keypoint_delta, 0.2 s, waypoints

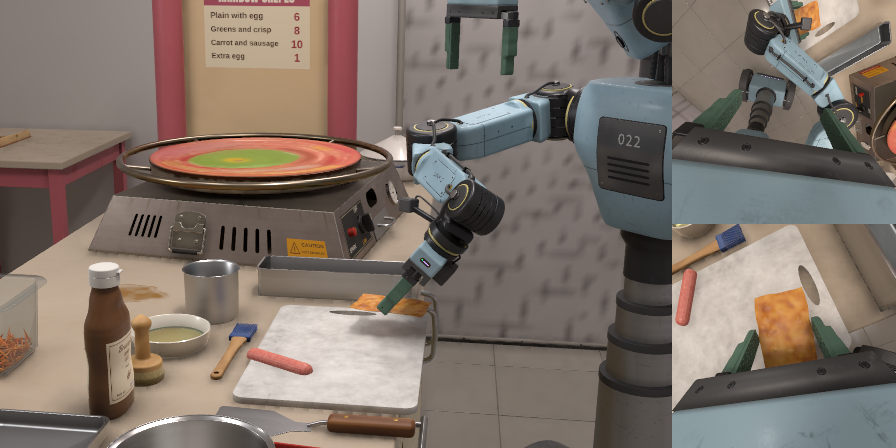R 97 502 1421, -58 79 20, 33 0 94, 74. L 230 128 1483, 0 100 0, -60 0 80, 110. Camera 570, 0 26 97, 100 -1 0

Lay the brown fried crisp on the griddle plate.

R494488515501500504499500495
